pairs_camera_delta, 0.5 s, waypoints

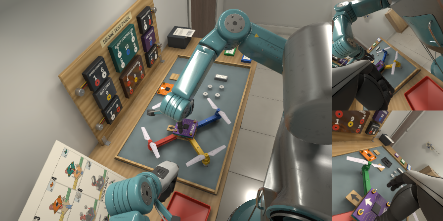R 71 32 849, 12 63 77, 34 -75 57, 91, tips 15 -6 125, 21 100 125, 4 100 125. L 11 212 607, 11 65 75, -39 72 -57, 0, tips 21 -44 80, 17 -47 124, 6 -43 74. Base. Camera 778, -11 -65 -75

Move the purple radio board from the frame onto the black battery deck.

R: position x=+4 y=+29 z=+25 rotation rx=-0.6 ry=-0.6 rz=-0.1 thumb thumb_x=+0 thumb_y=+0 thumb_z=+0 index index_x=+0 index_y=+0 index_z=+0 middle middle_x=+0 middle_y=+0 middle_z=+0 | L: position x=+0 y=+0 z=+0 rotation rx=+0.1 ry=+0.0 rz=+0.0 thumb thumb_x=+1 thumb_y=+0 thumb_z=-1 index index_x=-1 index_y=-1 index_z=+1 middle middle_x=+0 middle_y=+0 middle_z=+0
